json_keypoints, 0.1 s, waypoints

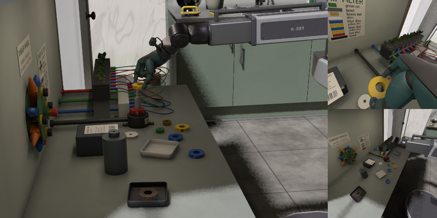R 788 -70 1001, 38 23 -90, 46 -89 -3, 25, tips 15 14 122, 15 76 123, 7 32 70, -8 28 64, -17 31 57. Camera 906 1580 1486, -12 -94 -33, -99 13 -2
{"arm": {"points": [742.8, -97.5, 1108.9, 777.4, -50.1, 1001.7, 798.4, -90.3, 1000.4], "thumb": [15.4, 13.6, 122.3], "index": [15.0, 75.6, 122.9], "middle": [6.7, 32.4, 69.6], "ring": [-7.8, 28.4, 64.3], "little": [-17.0, 31.1, 56.6]}}

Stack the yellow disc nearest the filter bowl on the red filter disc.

{"arm": {"points": [745.1, -173.1, 1137.4, 783.4, -133.0, 1029.8, 797.4, -160.7, 1029.0], "thumb": [16.3, 31.0, 119.0], "index": [16.7, 55.7, 119.6], "middle": [6.6, 32.1, 70.0], "ring": [-8.0, 28.3, 63.4], "little": [-16.4, 30.7, 57.9]}}
